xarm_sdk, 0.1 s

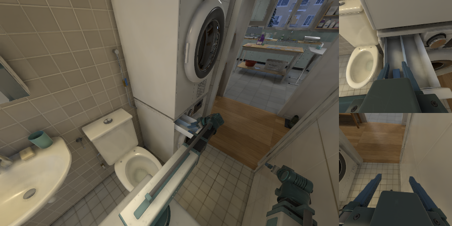R 631 -209 836, 70 -4 -71, -7 -100 0, 80. L 613 339 840, 2 72 -69, 100 -2 0, 35. Camera 27 56 1478, 59 51 -63, 65 -76 0
right.set_servo_cartesian([630.5, -208.5, 835.8, -179.7, -44.6, -4.0])
right.set_gripper_position(850)
left.set_servo_cartesian([612.9, 339.3, 840.1, 179.9, -46.1, 88.8])
left.set_gripper_position(375)

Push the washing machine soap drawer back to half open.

right.set_servo_cartesian([630.7, -208.6, 835.8, -179.7, -44.5, -4.0])
left.set_servo_cartesian([616.5, 303.4, 857.3, 180.0, -51.7, 89.2])
